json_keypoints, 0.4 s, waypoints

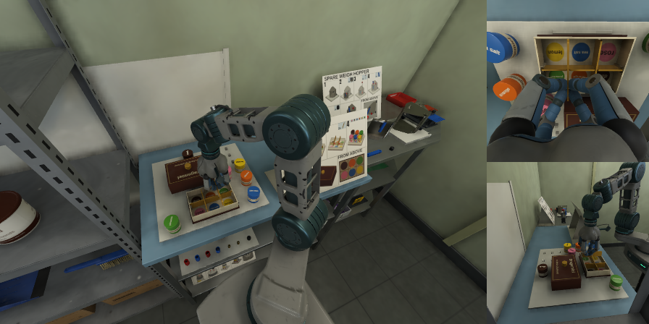R 483 -3 79, -1 0 -100, 78 63 0, 5, tips 0 -12 156, 12 0 156, 0 12 157, -12 0 157. Base. Camera 27 125 672, 62 -33 -71, -47 -88 1
{"arm": {"points": [484.0, -3.3, 199.0, 473.6, -10.9, 79.1, 492.8, 4.5, 78.9], "thumb": [0.0, -11.6, 156.4], "index": [12.1, 0.0, 156.4], "middle": [0.0, 12.0, 156.5], "ring": [-11.7, 0.0, 156.6]}, "base": [0.0, 0.0, 0.000]}

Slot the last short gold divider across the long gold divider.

{"arm": {"points": [483.9, -3.3, 185.0, 475.4, -9.4, 65.0, 491.0, 3.1, 65.0], "thumb": [0.0, -1.4, 150.7], "index": [-3.4, 0.0, 147.2], "middle": [0.0, -3.9, 146.9], "ring": [4.5, 0.0, 147.3]}, "base": [-0.1, 0.0, 0.001]}
